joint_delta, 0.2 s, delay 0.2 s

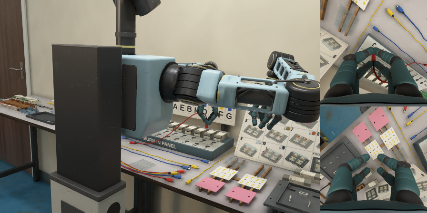R joints 68 79 -55 110 102 -109 -21, 382 -352 234, -17 12 -98, 58 82 0, 16, tips 19 -16 131, 19 16 131, -19 16 131, -19 -16 131. L joints 89 -4 -86 64 85 -92 14, 489 -90 177, 4 -1 -100, -58 81 -3, 0, tips 19 4 131, 19 -6 131, -19 -8 132, -19 8 131. Torso joints 701. Base. Camera -637 -619 504, 80 56 -22, 58 -82 3

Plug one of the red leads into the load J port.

R500499500500500500501501t500500500i500501501m500501501r500499501 L494438437439427523465500t500475484i500537472m500536473r500464474 B500500500
